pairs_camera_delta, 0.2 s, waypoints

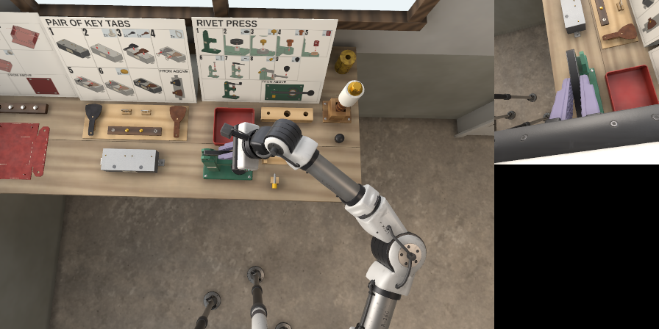R -63 -31 835, -62 11 78, 3 -99 16, 12. Camera 1066, -1 -18 -98

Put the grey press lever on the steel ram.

position x=+0 y=+0 z=+1 rotation rx=-0.7 ry=+0.0 rz=+0.0 grip=-12
